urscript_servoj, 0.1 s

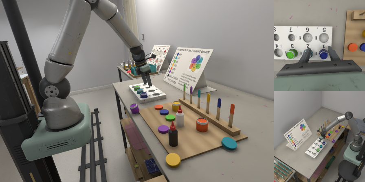R joints 3 26 32 114 -31 36 45, 510 181 106, 22 1 -98, 7 -100 0, 60. Torso joints 492. Base. Camera 208 -686 383, 24 91 -33, 95 -29 -11
servoj([0.0543, 0.4497, 0.5507, 1.9851, -0.5473, 0.6231, 0.7833])
rq_move(116)
set_torso([0.492])
set_base([0.000, 0.000, 0.0000])

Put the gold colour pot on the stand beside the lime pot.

servoj([0.1971, 0.4692, 0.5735, 1.9630, -0.4807, 0.6598, 0.6008])
